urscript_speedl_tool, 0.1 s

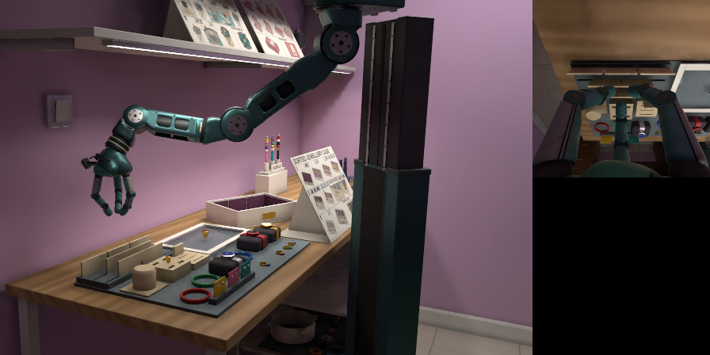R -386 326 1323, 5 100 -2, 81 -3 59, 22, tips 0 -19 152, 17 10 152, -17 10 152. Base. Camera 489, 0 17 98, 100 -2 0

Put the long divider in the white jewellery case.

speedl(in_tool([0.005, -0.003, 0.096, 0.00, 0.00, 0.00]), a=5)
rq_move(217)
set_thumb([0.000, 0.000, 0.000])
set_index([0.000, 0.000, 0.000])
set_middle([0.000, 0.000, 0.000])
set_base([0.000, 0.000, 0.00])
